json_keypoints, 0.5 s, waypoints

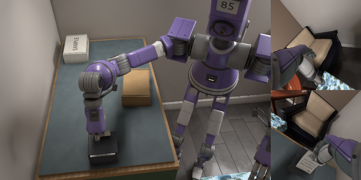R 607 -325 1047, -17 -11 -98, 85 49 -20, 0, tips 15 38 124, 20 48 125, 4 50 124, -12 47 122. L 492 238 1010, 4 0 -100, -100 7 -4, 82, tips 15 2 125, 21 -95 125, 4 -95 125, -13 -96 122. Base. Camera 1050 16 1796, -66 -29 -69, -41 91 0
{"right": {"points": [627.9, -311.7, 1164.5, 598.8, -329.5, 1049.0, 615.7, -319.7, 1045.0], "thumb": [14.9, 37.9, 124.0], "index": [20.4, 48.3, 125.0], "middle": [3.8, 49.9, 124.4], "ring": [-12.2, 47.0, 121.7]}, "left": {"points": [487.0, 237.5, 1130.3, 440.7, 241.5, 1008.5, 542.4, 234.7, 1012.3], "thumb": [14.8, 2.0, 124.7], "index": [21.4, -95.2, 125.1], "middle": [4.4, -94.9, 125.4], "ring": [-12.7, -96.3, 121.5]}, "base": [0.0, 0.0, 0.000]}

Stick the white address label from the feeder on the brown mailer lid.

{"right": {"points": [610.8, -320.9, 1204.7, 581.5, -338.7, 1089.3, 598.4, -328.8, 1085.2], "thumb": [16.0, 51.3, 119.4], "index": [19.8, 40.8, 122.1], "middle": [4.1, 47.0, 123.2], "ring": [-12.2, 46.9, 121.7]}, "left": {"points": [486.9, 237.4, 1130.4, 440.9, 241.4, 1008.6, 542.1, 234.6, 1012.4], "thumb": [14.9, 1.1, 124.7], "index": [21.4, -95.8, 125.1], "middle": [4.4, -94.6, 125.4], "ring": [-12.6, -97.0, 121.3]}}
